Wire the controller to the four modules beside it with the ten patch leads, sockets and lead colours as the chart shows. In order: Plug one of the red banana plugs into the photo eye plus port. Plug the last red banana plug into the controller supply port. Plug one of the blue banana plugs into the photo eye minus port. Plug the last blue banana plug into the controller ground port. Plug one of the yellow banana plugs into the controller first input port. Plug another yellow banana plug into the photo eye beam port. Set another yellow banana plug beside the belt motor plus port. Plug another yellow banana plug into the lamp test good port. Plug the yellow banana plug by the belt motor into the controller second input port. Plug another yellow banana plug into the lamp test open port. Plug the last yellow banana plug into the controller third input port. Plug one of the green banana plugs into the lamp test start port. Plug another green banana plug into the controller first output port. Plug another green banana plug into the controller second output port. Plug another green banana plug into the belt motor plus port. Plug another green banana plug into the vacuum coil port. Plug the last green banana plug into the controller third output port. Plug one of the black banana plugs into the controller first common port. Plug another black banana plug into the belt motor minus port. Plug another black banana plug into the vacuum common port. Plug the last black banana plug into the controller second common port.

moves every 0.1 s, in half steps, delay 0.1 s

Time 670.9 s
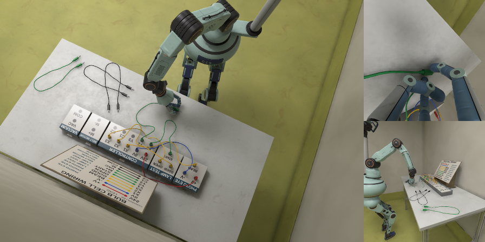C572 R529879385551582475573443462033t500528602i519511646m481511647e530750423

hold
hold
Ri494496501
Ri487492493
Ri487492493m507496500
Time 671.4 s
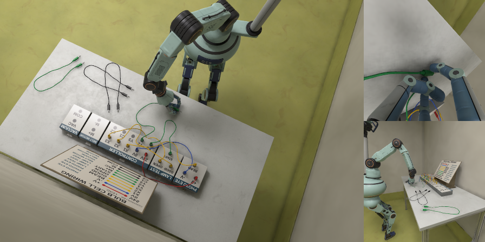C572 R529879385551582475573443462031t500528602i517510647m481512647e530750423

Ri495497499m510494497
Ri489494494
Ri488494492
hold
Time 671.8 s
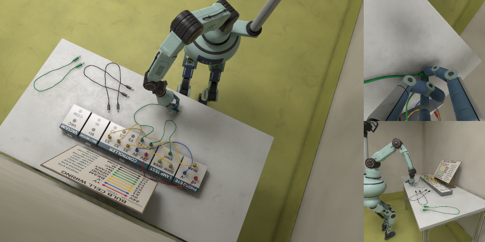C572 R529879385551582475573443462020t500528602i507503642m485510647e530750423

Ri490499494
Ri493503497
Ri496505499m506494497
Ri496505500m505494497
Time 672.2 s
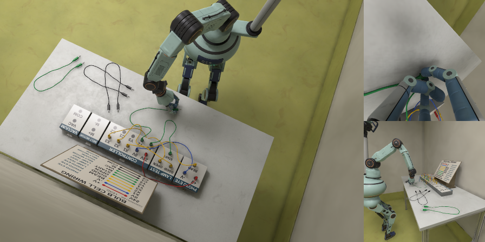C572 R529879385551582475573443462019t500528602i505498639m484510647e530750423

Rt500500497i496506500m505493497
R500500500
R500490500
R500474500
